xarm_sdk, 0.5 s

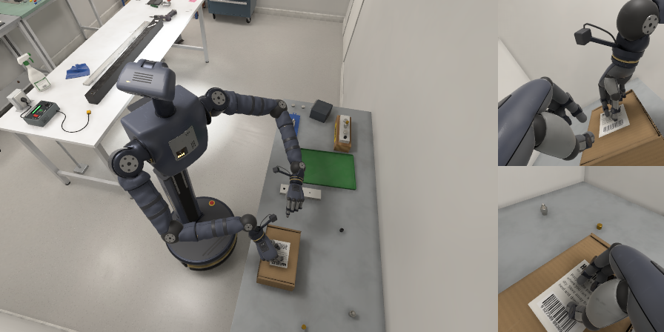R 644 17 953, 30 45 -84, 84 -55 0, 15, tips 15 26 124, 15 68 125, 7 44 74, -10 41 66, -21 39 59. L 570 159 1027, 31 -59 -74, -42 62 -67, 6, tips 15 -32 124, 15 -61 125, 7 -44 74, -10 -40 66, -21 -39 60. Base. Camera 793 -364 2126, -39 44 -81, 75 67 1
right.set_servo_cartesian([644.4, 17.3, 952.8, 179.8, -32.4, 56.9])
right.set_gripper_position(131)
right.move_thumb(14.8, 26.0, 124.2)
right.move_index(14.9, 67.7, 125.1)
right.move_middle(6.6, 43.9, 73.8)
right.move_ring(-9.6, 40.7, 65.5)
right.move_little(-21.1, 39.2, 59.4)
left.set_servo_cartesian([570.2, 158.7, 1027.3, -138.1, -3.4, -148.7])
left.set_gripper_position(53)
left.move_thumb(15.0, -31.5, 124.5)
left.move_index(15.4, -61.5, 125.3)
left.move_middle(6.7, -43.6, 73.6)
left.move_ring(-9.7, -39.8, 66.1)
left.move_little(-21.0, -38.7, 59.9)
base.move(0.0, 0.0, 0.0)

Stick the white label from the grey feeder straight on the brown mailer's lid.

right.set_servo_cartesian([632.6, 36.9, 960.2, 180.2, -32.1, 56.6])
right.set_gripper_position(136)
right.move_thumb(15.0, 26.2, 124.8)
right.move_index(14.3, 68.4, 125.3)
right.move_middle(5.7, 43.9, 73.7)
right.move_little(-20.6, 39.3, 58.7)
left.set_servo_cartesian([570.9, 158.5, 1027.1, -138.1, -3.4, -148.7])
left.move_thumb(14.8, -31.2, 124.3)
left.move_index(15.5, -60.6, 125.3)
left.move_middle(6.6, -44.1, 73.1)
left.move_ring(-9.7, -39.8, 65.9)
left.move_little(-20.8, -38.6, 59.9)
